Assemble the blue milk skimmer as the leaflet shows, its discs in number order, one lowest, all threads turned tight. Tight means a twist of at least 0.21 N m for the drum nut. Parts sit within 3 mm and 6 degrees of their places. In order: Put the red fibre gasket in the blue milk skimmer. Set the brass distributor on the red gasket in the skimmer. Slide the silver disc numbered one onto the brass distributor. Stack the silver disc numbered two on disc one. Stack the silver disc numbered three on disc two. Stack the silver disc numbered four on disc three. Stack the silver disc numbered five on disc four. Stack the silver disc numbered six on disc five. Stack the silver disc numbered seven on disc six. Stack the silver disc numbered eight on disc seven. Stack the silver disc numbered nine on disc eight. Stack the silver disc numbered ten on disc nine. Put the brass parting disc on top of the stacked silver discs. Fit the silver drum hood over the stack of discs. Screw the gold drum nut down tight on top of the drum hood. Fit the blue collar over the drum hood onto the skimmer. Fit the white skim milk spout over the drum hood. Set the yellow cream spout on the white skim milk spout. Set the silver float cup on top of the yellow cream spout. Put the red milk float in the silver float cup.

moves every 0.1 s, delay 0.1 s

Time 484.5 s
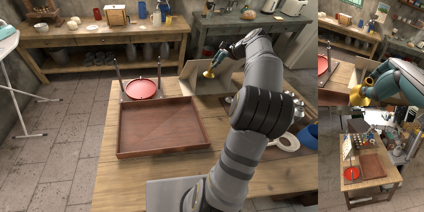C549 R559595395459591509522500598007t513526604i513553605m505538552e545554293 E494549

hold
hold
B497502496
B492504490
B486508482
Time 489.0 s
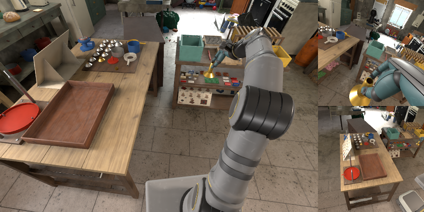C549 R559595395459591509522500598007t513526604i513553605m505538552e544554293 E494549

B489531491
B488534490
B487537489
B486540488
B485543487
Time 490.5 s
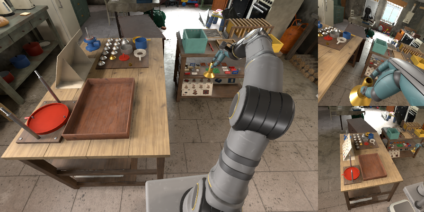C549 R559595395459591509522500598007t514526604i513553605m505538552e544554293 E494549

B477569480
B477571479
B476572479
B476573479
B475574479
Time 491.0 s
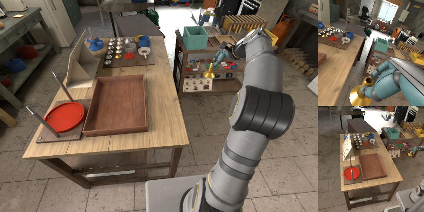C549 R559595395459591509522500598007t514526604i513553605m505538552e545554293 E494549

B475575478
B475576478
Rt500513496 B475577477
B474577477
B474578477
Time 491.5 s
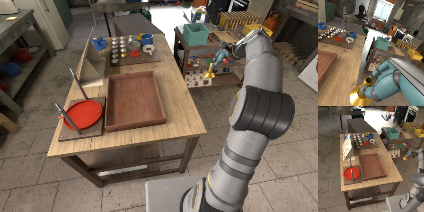C549 R559595395459591509522500598007t514526604i513553605m505538552e545554293 E494549

B474578478
B474578478
B474578477
B475578477
B475577477
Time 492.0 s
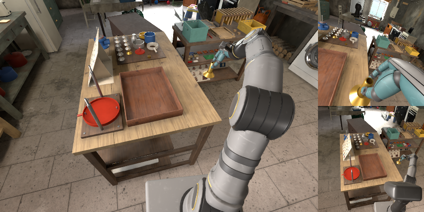C549 R559595395459591509522500598007t513526604i513553605m505538552e545554293 E494549

B475576478
B474576478
B475575478
B475574478
B476573479
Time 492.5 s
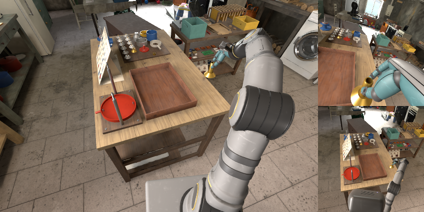C549 R559595395459591509522500598007t513526604i513553605m505538552e545554293 E494549

B476572479
B477570480
B477569480
B478567480
B478565481
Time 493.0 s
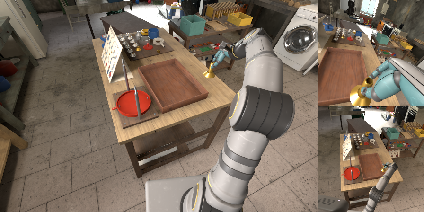C549 R559595395459591509522500598007t513526604i513553605m505538552e545554293 E494549

B479563482
B479561482
B480558483
B481556484
B482554484
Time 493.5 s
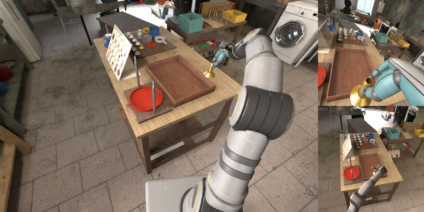C549 R559595395459591509522500598007t513526604i513553605m505538552e545554293 E494549

B483551485
B484548486
B484546487
B485543487
B486540488
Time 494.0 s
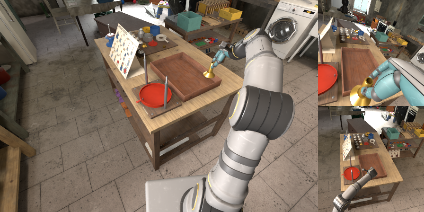C549 R559595395459591509522500598007t513526604i513553605m505538552e545554293 E494549

B488537489
B489534490
B490530491
B490527492
B491524493
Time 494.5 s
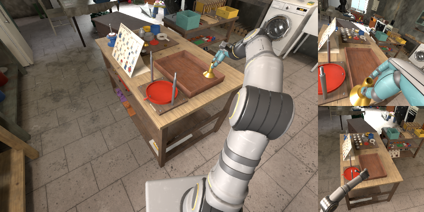C549 R559595395459591509522500598007t513526604i513553605m505538552e545554293 E494549

B493521494
B494517495
B495513496
B496510497
B498507498
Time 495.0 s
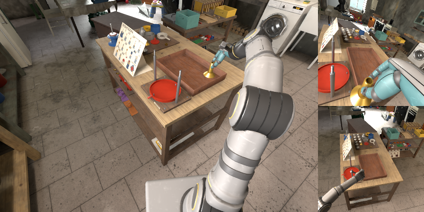C549 R559595395459591509522500598007t513526604i513553605m505538552e545554293 E494549

hold
B500502500
B501504499
B503507497
B504510496
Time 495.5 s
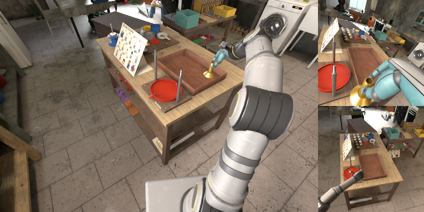C549 R559595395459591509522500598007t513526604i513553605m505538552e544554293 E494549

B506513494
Rt503513496 B507517493
B509520492
B510523490
B511527489
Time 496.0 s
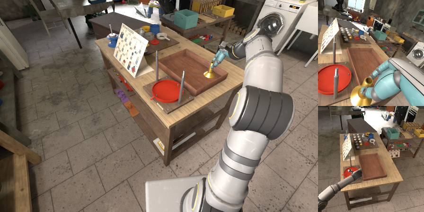C549 R559595395459591509522500598007t514526604i513552605m505538552e544554293 E494549

B512530488
B514533486
B516536485
B517539484
B518541483
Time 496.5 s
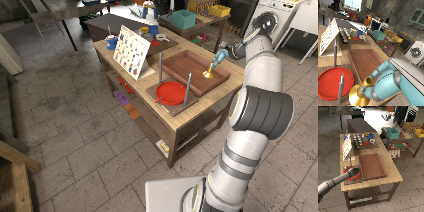C549 R559595395459591509522500598007t514526604i513552605m505538552e544554293 E494549

B519544481
B520547480
Rt500513496i502486494 B521550479
B523552478
B524554477
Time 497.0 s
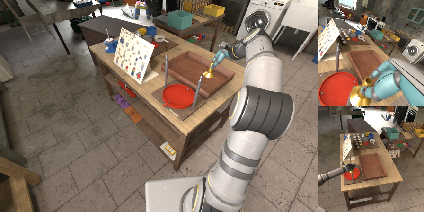C549 R559595395459591509522500598007t514526604i513552605m505538552e544554293 E494549

B525557476
B525559475
B526561474
B528563474
B529565473
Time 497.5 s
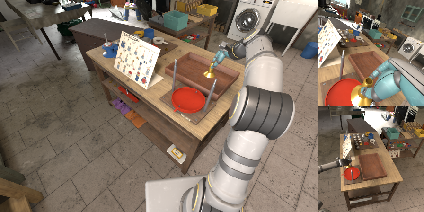C549 R559595395459591509522500598007t513525604i513552604m505538552e545554293 E494549

B529566472
B530567471
B531569471
B531571471
B531572470
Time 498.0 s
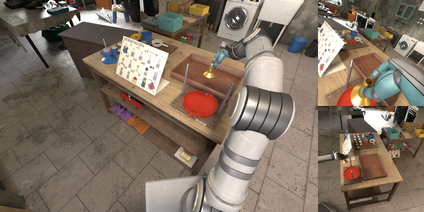C549 R559595395459591509522500598007t513525604i513552604m505538552e544554293 E494549

B532572469
B533573469
B533574469
B533575469
B533575468
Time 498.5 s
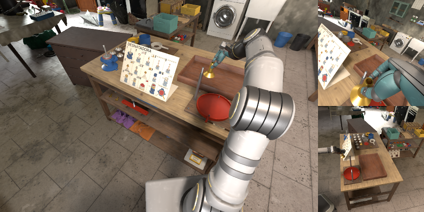C549 R559595395459591509522500598007t513525604i513552604m505538552e545554293 E494549

B534575468
B534575468
B533575468
B533574468
B533574469
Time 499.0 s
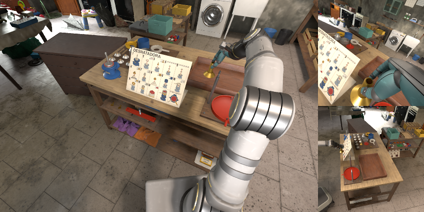C549 R559595395459591509522500598007t513525604i513552604m505538552e545554293 E494549

B533574469
B532574469
B532573469
B532571470
B532570471
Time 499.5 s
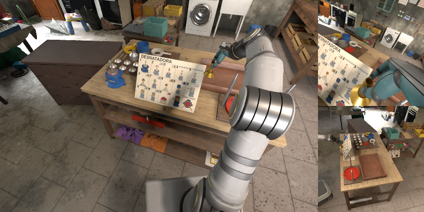C549 R559595395459591509522500598007t513525604i513552604m505538552e545554293 E494549

B531569471
Rt502514496i502487496 B530568471
B529566472
B528565473
B527563474
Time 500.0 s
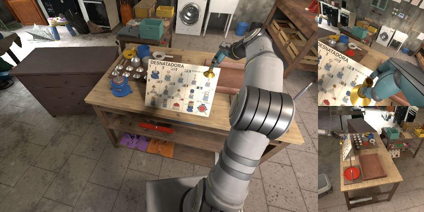C549 R559595395459591509522500598007t513526604i513552605m505538552e545554293 E494549

B527561474
B526559475
B525557476
B524555477
B523552478
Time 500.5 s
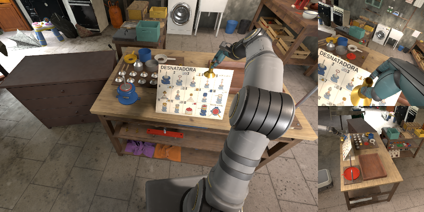C549 R559595395459591509522500598007t513526604i513552605m505538552e545554293 E494549

B521550479
B520547480
B519545481
B518542483
B517539484
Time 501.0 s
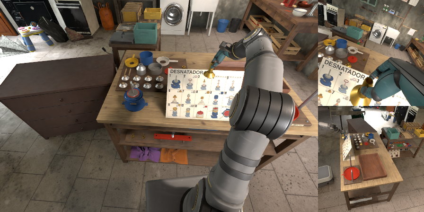C549 R559595395459591509522500598007t513526604i513552605m505538552e545554293 E494549

B516536485
B514533486
B513530487
B511526489
B510523490
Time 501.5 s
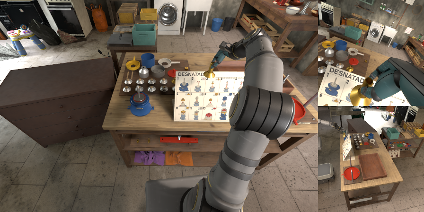C549 R559595395459591509522500598007t513526604i513552605m505538552e545554293 E494549

B508520491
B507518493
B506514494
B505511496
B503507497
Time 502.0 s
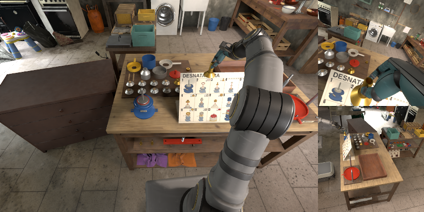C549 R559595395459591509522500598007t513526604i513552605m505538552e545554293 E494549

hold
hold
hold
hold
hold
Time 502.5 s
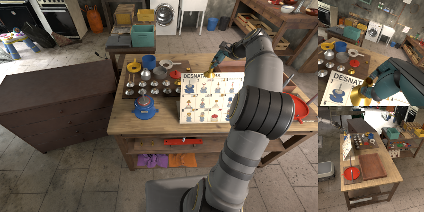C549 R559595395459591509522500598007t513526604i513552605m505538552e545554293 E494549

R489498501500496500500
R475497502500492500500
R457497503500486500500
R444497504500482500500
R436499505500479500500
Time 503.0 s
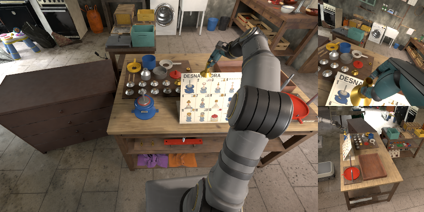C549 R553594396458591506515500599007t513526604i513552605m505538552e544554293 E494549

R433502505500477500500
R432507505500477501500
R432512505500477501500
R434518504500478501500
R436524504500479500500
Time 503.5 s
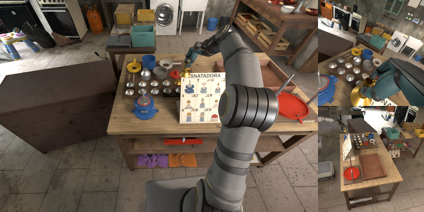C549 R526596397458591493484500599007t513526604i513552605m505538552e541556298 E494549

R438529504500480500500
R440532504500480500500
R440532504500480501500t500513496
R439531504500480501500
R438527504500480501500
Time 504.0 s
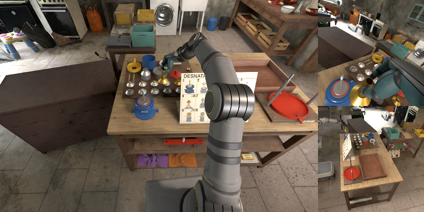C549 R501607399462591481456500590007t513526604i513552605m505538552e536563307 E494549

R438523504500480500500
R447518503500483500500
R458512502500486500500
R475507501
hold
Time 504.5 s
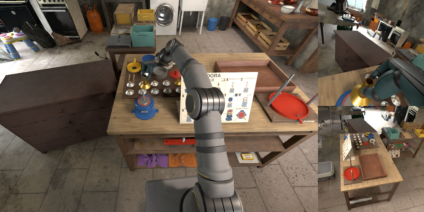C549 R478617400468591472434501575007t512526604i513553605m505538552e528576318 E494549

hold
Rt503513496
hold
hold
hold
